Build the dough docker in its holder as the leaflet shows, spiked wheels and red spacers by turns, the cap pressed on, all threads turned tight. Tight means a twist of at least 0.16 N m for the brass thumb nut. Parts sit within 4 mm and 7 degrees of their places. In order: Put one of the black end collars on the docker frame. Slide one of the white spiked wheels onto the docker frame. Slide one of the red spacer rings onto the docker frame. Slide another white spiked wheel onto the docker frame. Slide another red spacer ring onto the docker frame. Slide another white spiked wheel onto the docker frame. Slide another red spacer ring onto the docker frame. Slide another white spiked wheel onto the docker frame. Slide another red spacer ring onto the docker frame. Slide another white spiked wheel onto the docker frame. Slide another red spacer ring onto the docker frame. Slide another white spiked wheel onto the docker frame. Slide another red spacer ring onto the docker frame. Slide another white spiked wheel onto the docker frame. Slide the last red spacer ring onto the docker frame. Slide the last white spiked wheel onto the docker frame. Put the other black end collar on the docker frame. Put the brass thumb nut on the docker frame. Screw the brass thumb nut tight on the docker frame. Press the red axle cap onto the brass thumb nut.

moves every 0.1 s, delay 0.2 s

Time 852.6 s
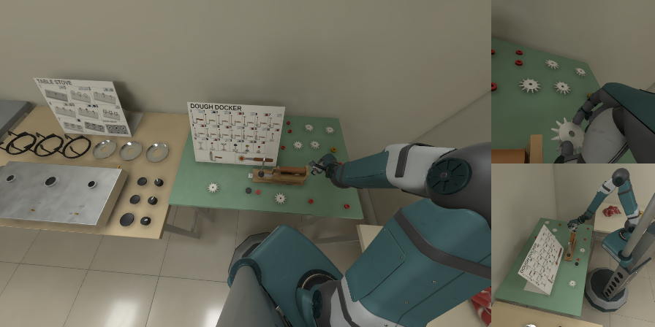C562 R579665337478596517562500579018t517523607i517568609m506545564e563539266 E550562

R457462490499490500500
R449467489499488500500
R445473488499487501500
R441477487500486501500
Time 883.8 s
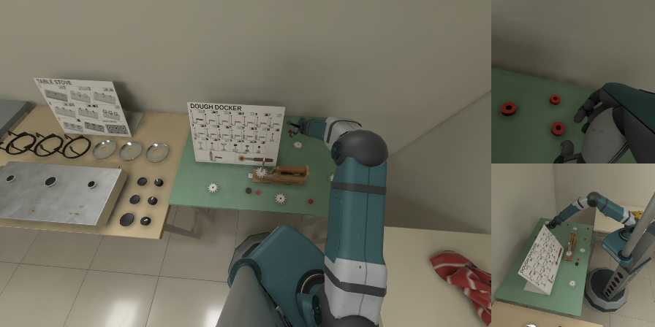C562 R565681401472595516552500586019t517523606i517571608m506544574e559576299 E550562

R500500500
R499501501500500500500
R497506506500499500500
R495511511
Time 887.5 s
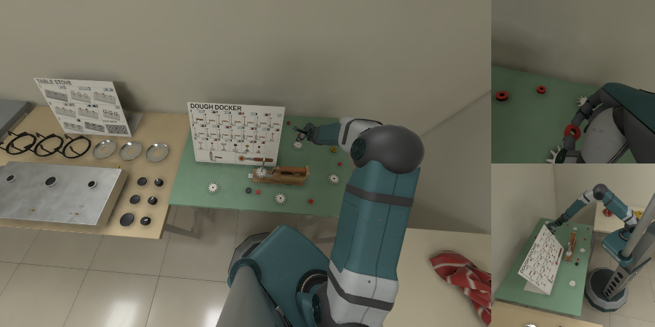C562 R568672380473594519555499584008t518530607i518562608m506544565e559554286 E550562

R460471454499493500500
R458471456499492500500
R457471457498492500500
R456471457498491500500
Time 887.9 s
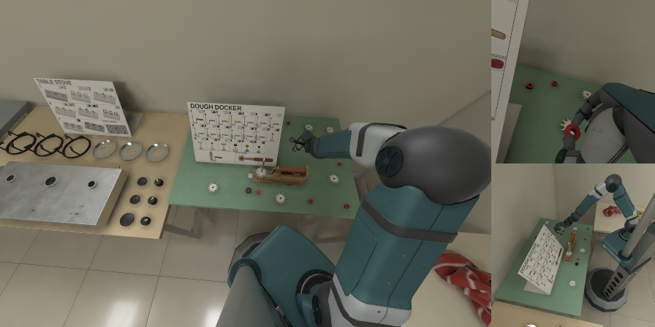C562 R555660360472594517548499588008t518530607i518562608m506545563e553540270 E550562

R456470457499490500500
R456470458499490500500
R456471458499489501500
R458473460499489501500
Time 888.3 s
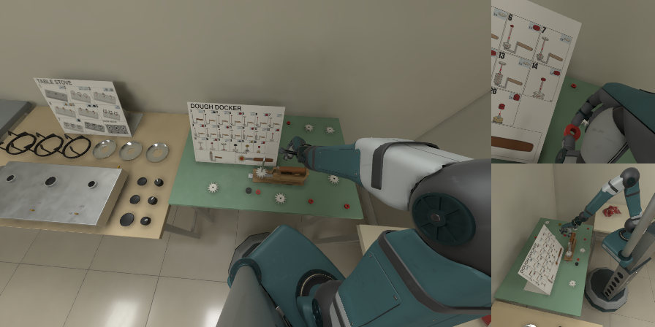C562 R539648342470595513537499593008t518530607i518562608m506545563e548530250 E550562

R465478467499491500500
R475484477499493500500
R485492488
R492497496
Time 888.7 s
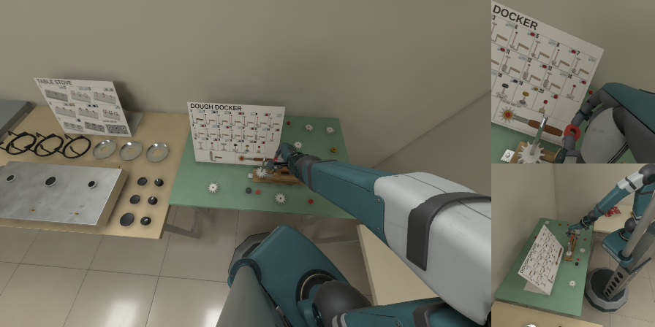C562 R526639329469595509525500597008t518530607i518562608m506545563e547527236 E550562

Rt499502498i501495497
R497500500500500500500t500500499i501496498m500500501
Rm500500502
R499500500500500500500
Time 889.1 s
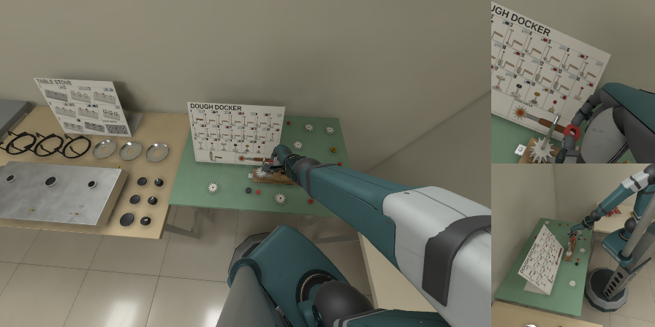C562 R522637326468595507522500598008t518530606i518562608m506545563e547526231 E550562

Rt499501499m500500502
hold
R497500505
R493500514500499500500
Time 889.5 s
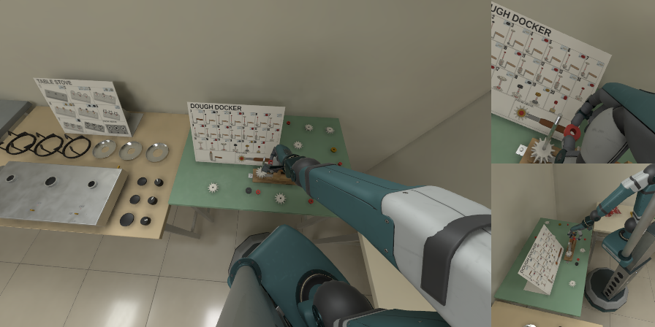C562 R522637326468595507522500598009t518529606i518562608m506545566e547526232 E550562

R489501521500498500500
R488503522
R491505516501499500500
R496508508
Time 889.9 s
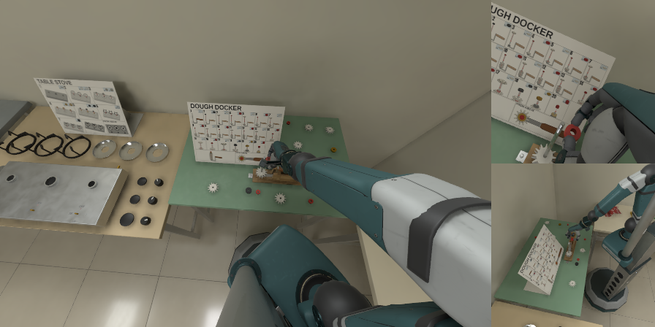C562 R519637332468595506520501598009t517530606i518562608m506545566e545527239 E550562

R499509502
R500510500500500500500
R500511500
R501516499
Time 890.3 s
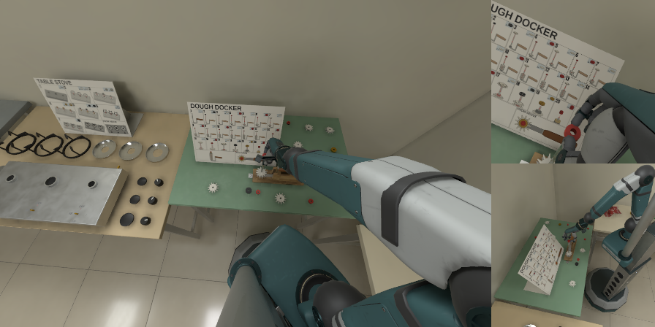C562 R517640335468595506519500598009t517530606i518562608m506545566e544528243 E550562

R501517500
R500514500
R500508500
hold
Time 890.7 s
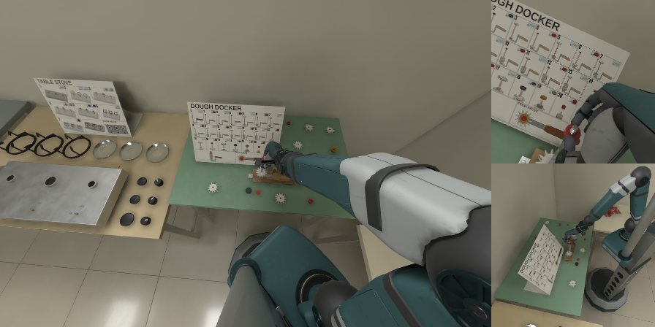C562 R517646335468595506519500598009t517529606i518562608m506545566e543529248 E550562

hold
hold
R500510500
R500522500
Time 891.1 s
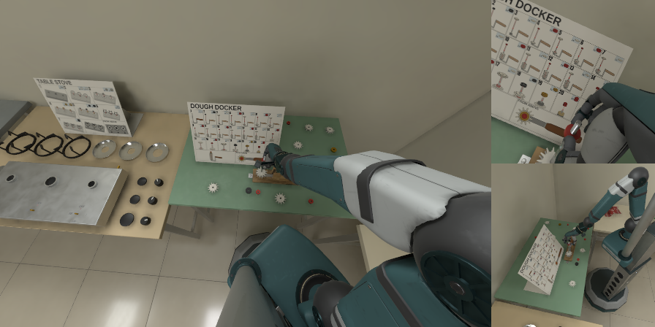C562 R517648335468595506519500598009t517529606i518562608m506545566e543530249 E550562

R500536500
R500544500
R501545499
R501540500t500502499m500499501
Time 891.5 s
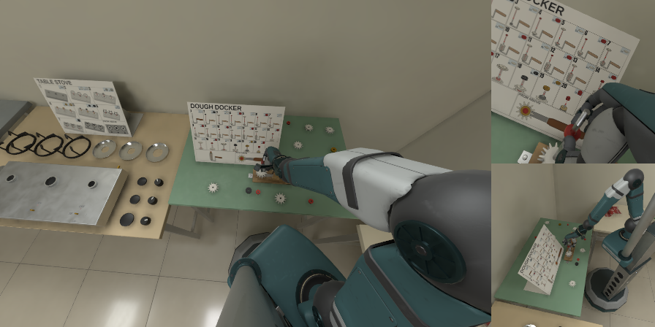C562 R517656335468595506519500598009t517529606i518562608m506545566e541533257 E550562

R501529500
R501518499i500497499
R501509499t500500499i500499500m500501499
Rt500498500i500501500
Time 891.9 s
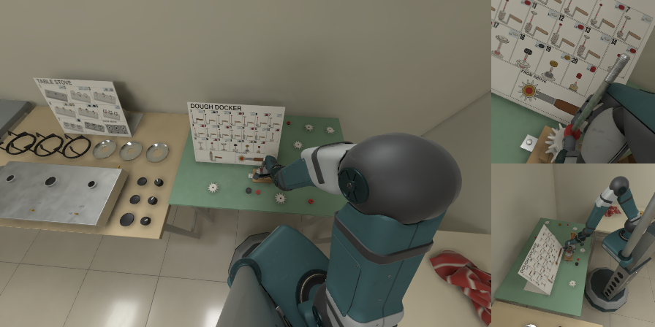C562 R517673335468595506519500598008t517530606i518562608m506544567e538542272 E550562

R500500500t499496501i500503499
Rt499495501i500505499
Rt499496500i500504500
Rt500499499i499503500m500499504
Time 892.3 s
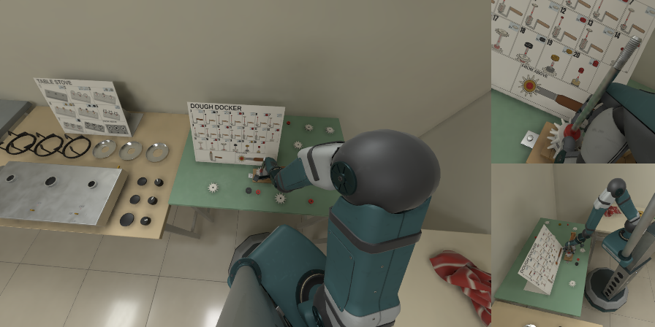C562 R517675335468595506519500598013t517527607i518564608m506545566e538543273 E550562

Rm500499505
Rm500500506
Rm500500504
Rm500500503
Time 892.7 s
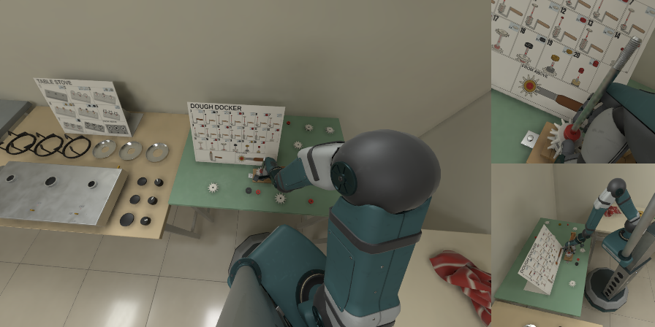C562 R517674335468595506519500598016t517525606i517568608m506544570e538543273 E550562

hold
hold
R501489500
R503476499
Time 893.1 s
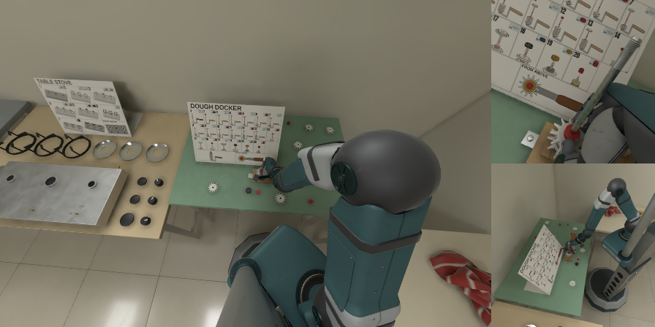C562 R517674335468595506519500598016t517525606i517568608m506544574e538543273 E550562

R512466497500503500500
R524464497500506500500
R537472507500509500500
R547482519500511499500t499494500i499506500
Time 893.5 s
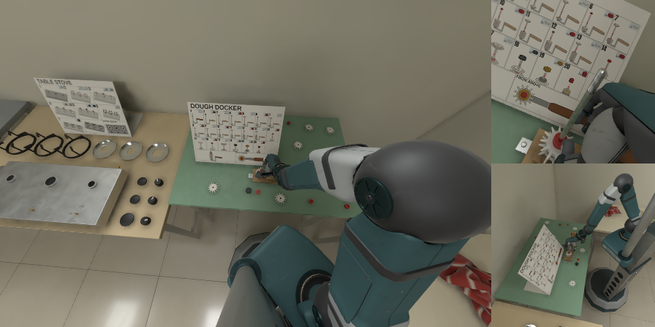C562 R522663334468594508523500597016t517525606i517568608m506544574e542535262 E550562

R549493533500512499500t498488506i498514506
R547500542499511499500t498488506
R545505546499509499500
R545507548500508498500
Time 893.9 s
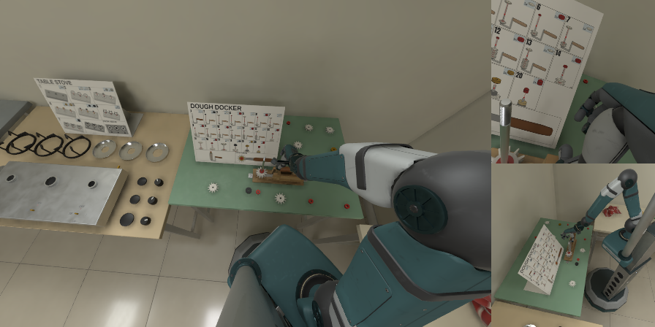C562 R538658343470595512537500593029t516517610i515578612m506544574e547534261 E550562

R545509547500507498500
R546511547500507499500
R545514546501507499500
R544516546501506499500
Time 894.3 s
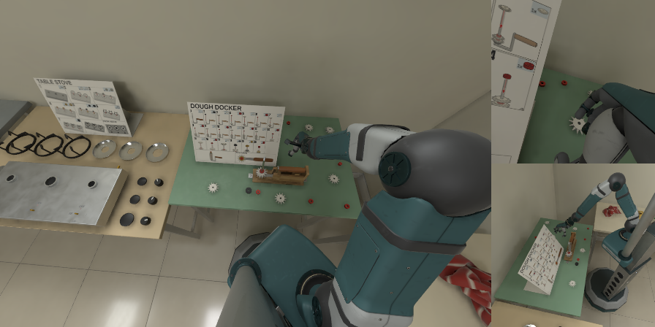C562 R555661363473595513547501589036t515512612i515582614m506544574e553542272 E550562

R543518545500505499500
R543519545500504499500
R543522544500504498500
R542523544501504499500
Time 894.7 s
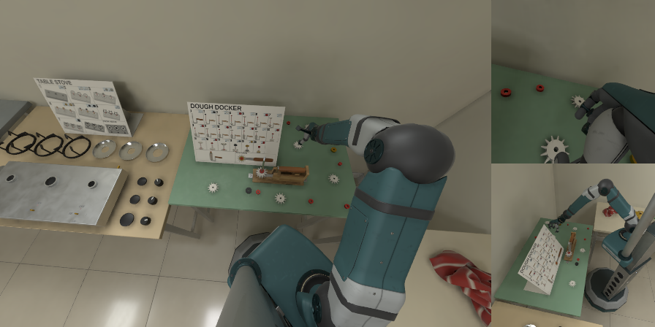C562 R574668384475596515554501584036t515512612i515582614m506544574e562557288 E550562

R540524543501504499500
R538524540501503499500
R530520531501502499500
R521514521
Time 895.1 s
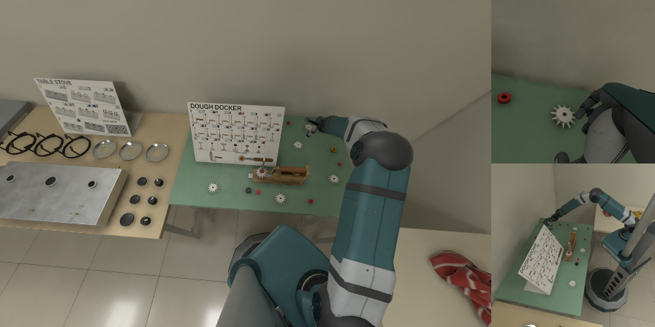C562 R590678401477596516558501581036t515512612i515582614m506544574e569577298 E550562

R511507511
hold
R501501500
R500501499500500500500
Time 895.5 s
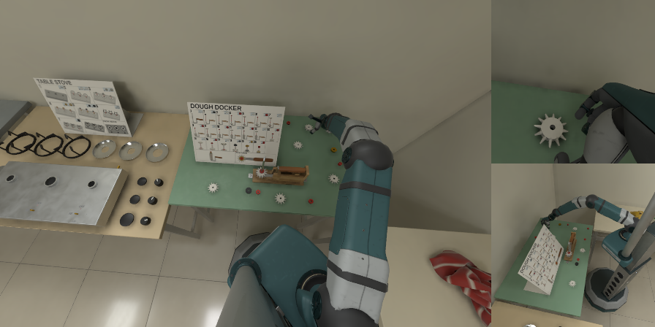C562 R595681407478596516559500580036t515512612i515582614m506544574e572586301 E550562

hold
R500500500
R500500501
R496503507500499500500
R491507513500498500500
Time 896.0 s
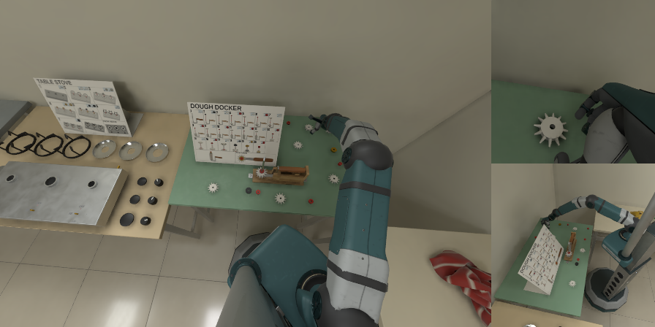C562 R595681407478596516559500580036t515512612i515582614m506544574e572586301 E550562

R489511515500498500500
R491512512501498500500
R495512507
R498511503
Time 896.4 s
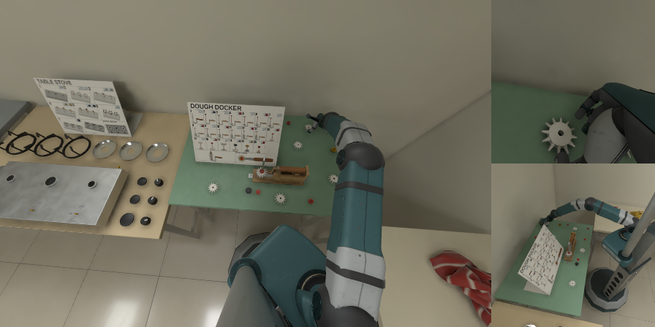C562 R593684411477596515558501582036t515512612i515582614m506544574e571591303 E550562

R499508501500500500500
hold
hold
Rt502505495i501495494
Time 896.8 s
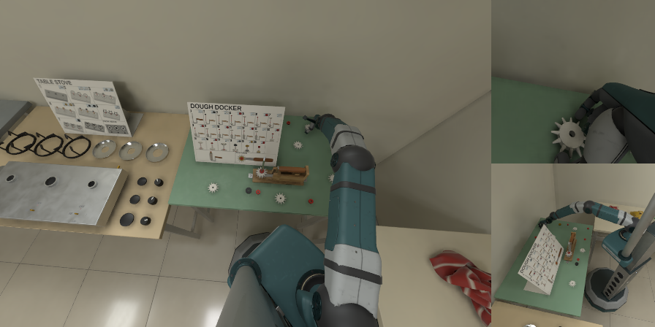C562 R591688413477596516557500582036t515512612i515582614m506544574e570597304 E550562

hold
Rt501504496i501496496
Rt500504498i500497499
Rt500505499i500495500
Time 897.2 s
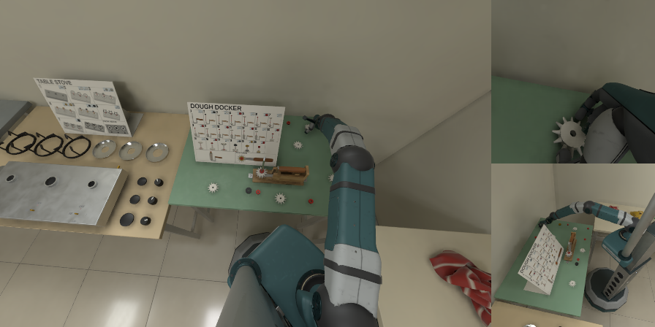C562 R591689413477596516557500582029t516516608i516577608m506544574e570597304 E550562

Rt501505500i501495500
Ri501495500
Ri501495500
Rt500502500i500495500
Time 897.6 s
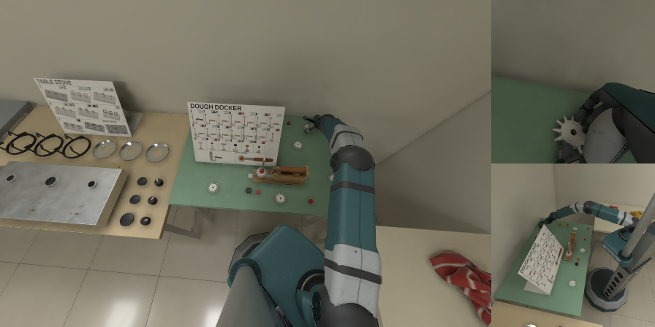C562 R591689413477596516557500582023t516521606i517573608m506544574e570597304 E550562

Ri500495500
Rt500499500i500499500
Rt500502499i501498499
Rt500504498i501497498m500500497
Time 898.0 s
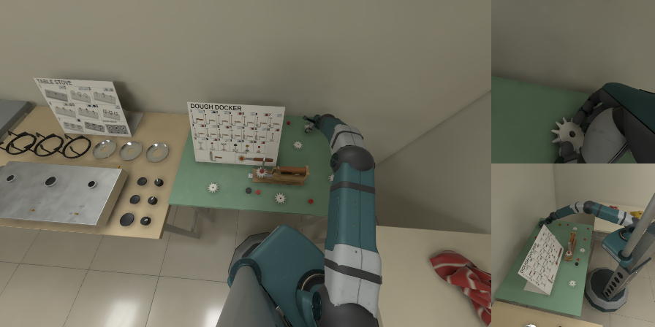C562 R591688413477596516557500582019t517522607i517567608m506544574e570597304 E550562

Rt500505498i501496498
Ri501494498m500500497
Rt500503499i500495499m500500497
Rm500500497
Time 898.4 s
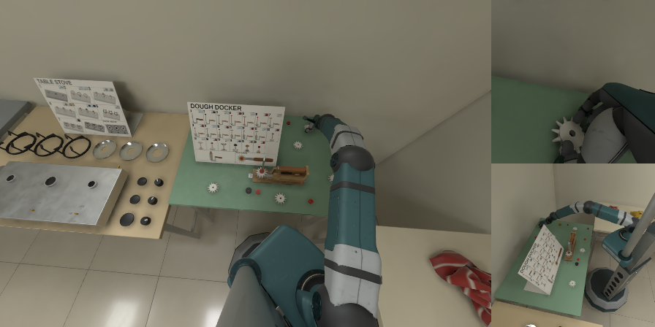C562 R591688413477596516557500582018t517523607i518569608m506544571e570597304 E550562

R500498500m500500497
R499489499i501495498m500500497
R497479495
R487472482500499500500
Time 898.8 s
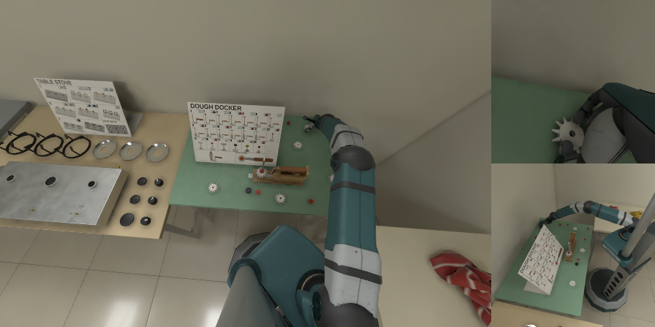C562 R591687413477596516557500582018t517523607i517568608m506544567e570595304 E550562

R476472467500497500500
R468473457500496500500i501494498m500501499
R465475454499496500500t500504498m500501498
R464475454499496500500t500505498i501493497
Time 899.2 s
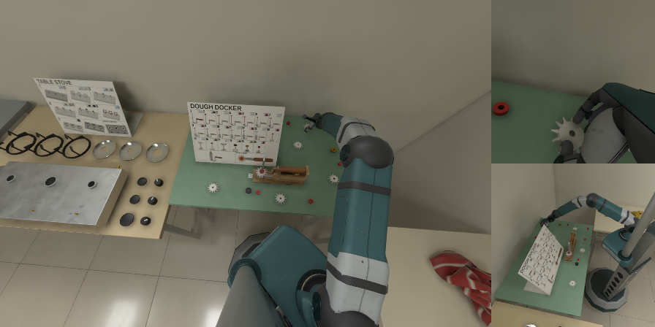C562 R583676402477596516554499584018t517523607i517568608m506544566e566575298 E550562

R464475453499496500500t500506498i501492497m500500498
R463475453499495500500
R463476453499495500500t499507497i501491496
R463476454499495501500
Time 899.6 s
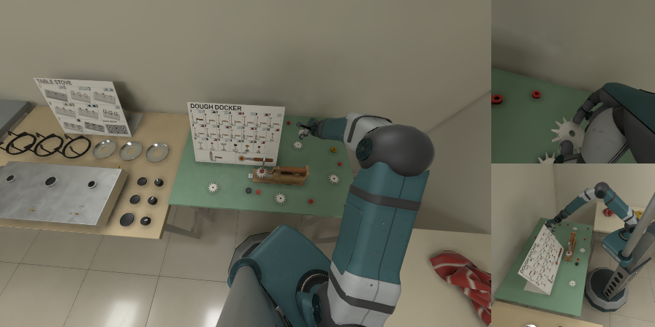C562 R569666382477596515549499587018t518523607i517568608m506545563e560555286 E550562

R463476453498495501500
R463475453498494500500t500507497
R462475453499493500500
R463475454499493500500
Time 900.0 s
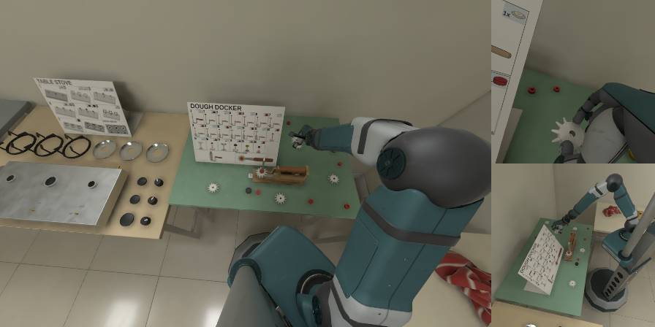C562 R555656363475596513543499590018t517523607i517568608m506545563e553540271 E550562

R462475453499492500500
R462476453499492500500
R462476453499491500500
R463476455499491500500
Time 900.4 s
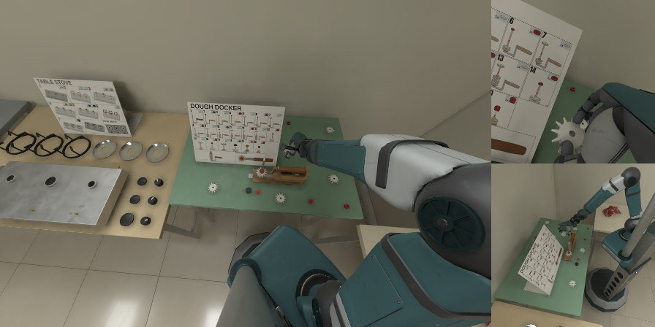C562 R541646344474596510533499594018t517523607i517568608m506545563e549531252 E550562

R465477457499491500500
R471482466499492501500
R478487476499494501500
R487494488
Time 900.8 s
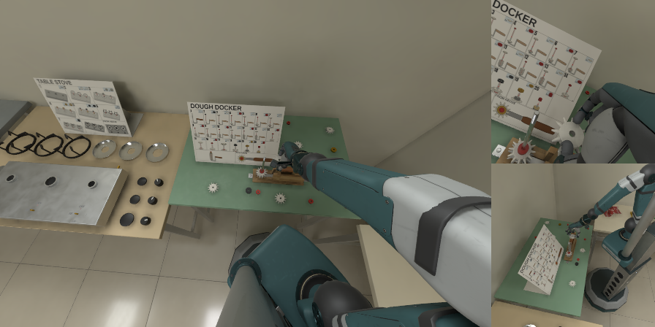C562 R528637327473596507521499598018t517523607i517568608m506545563e548526232 E550562

hold
Rt499505498i501493498
Rt499503498i501495498
R499499500m500500501
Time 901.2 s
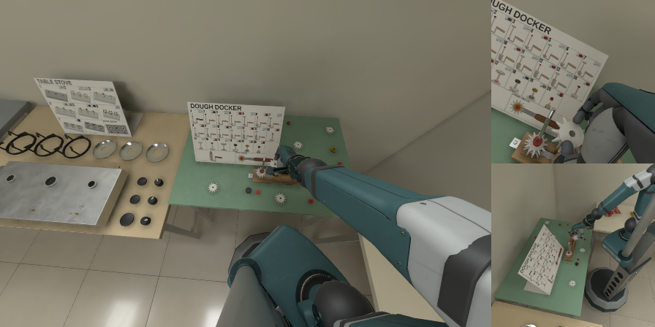C562 R525635324473596505519500598018t517523607i517568608m506545563e548526228 E550562

hold
R496499506500499500500m500500502
R489500515500497500500
R483501523500496500500
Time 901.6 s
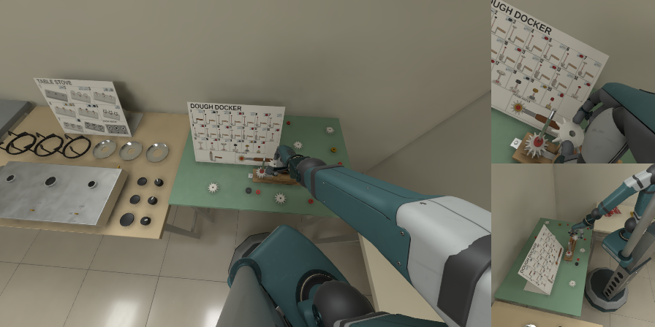C562 R525635324473596505519500598018t517523607i517568608m506545564e548526228 E550562

R480502527500496500500
R484504522
R491507511i501494497
R497509503i501495498m500500499
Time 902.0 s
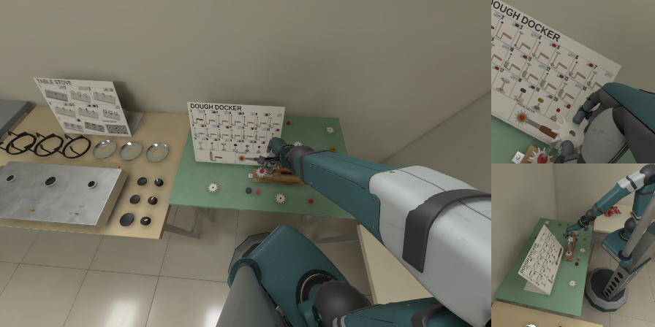C562 R518636333473596504514500599018t517523607i517568608m506545565e546527236 E550562

R499509500
R500512500
R500517500m500500501
R500518500
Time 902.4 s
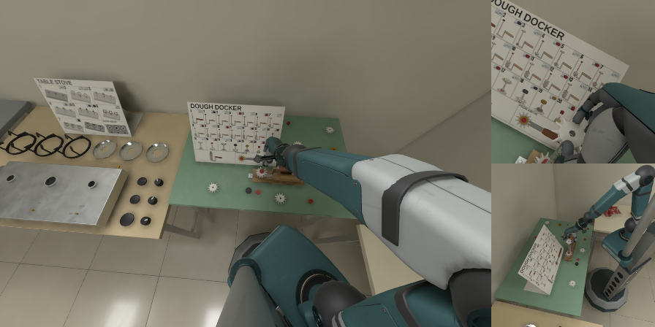C562 R517639335472596504513500599018t517523607i517568608m506545564e544528242 E550562

R500514500
R500509499
hold
hold
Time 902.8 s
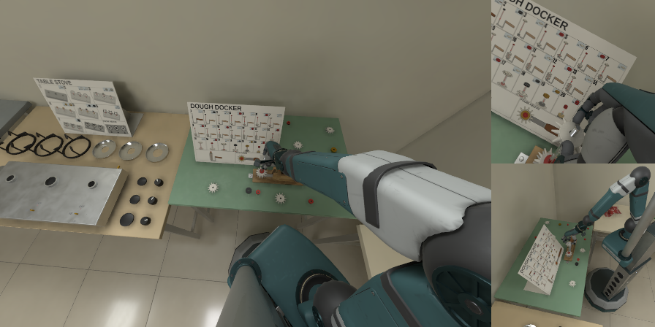C562 R517646335472596504513500599018t517523607i517568608m506545565e543530248 E550562

hold
R501509500
R501520500
R500533501
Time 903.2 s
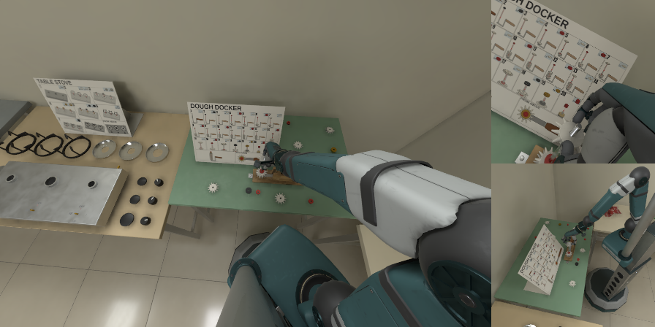C562 R517646335472596504514500599018t517523607i517568608m506545565e543530248 E550562

R500541501
R500542500
R501536499i501494498
R501526499
